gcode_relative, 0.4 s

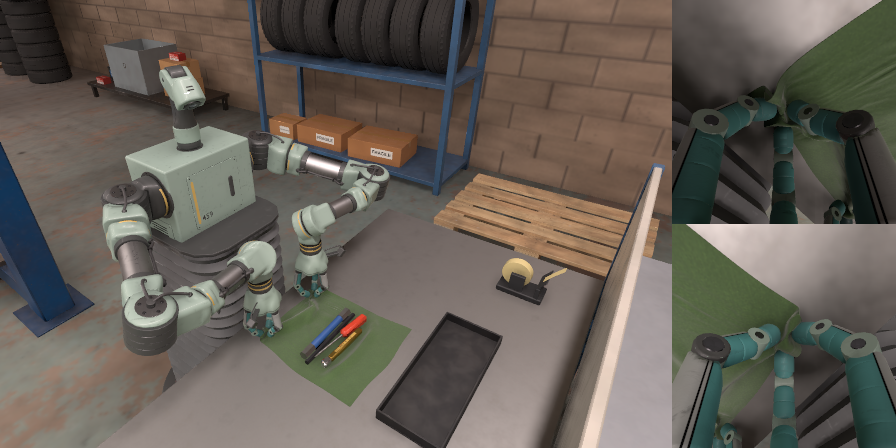R 352 -102 15, 0 0 -100, -100 1 0, 14, tips 0 -12 146, 14 8 146, -15 9 146. L 354 86 15, 0 0 -100, 100 0 0, 14, tips 0 12 147, 14 -8 146, -15 -9 147. Base. Camera 984 -627 854, -51 67 -54, 80 60 -1

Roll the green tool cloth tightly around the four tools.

T1 G91 G1 X3.5 Y3.1 Z-0.1 A0.0 B0.0 C0.0 S1.3
T1 M100 (thumb) 0.0 6.9 0.3
T1 M100 (index) -5.1 -3.4 0.4
T1 M100 (middle) 5.0 -2.7 0.2
T2 G91 G1 X4.0 Y-2.9 Z0.4 A0.0 B0.0 C0.0 S0.0
T2 M100 (thumb) 0.0 -5.8 -0.6
T2 M100 (index) -4.7 3.3 -0.7
T2 M100 (middle) 6.3 4.1 -0.7
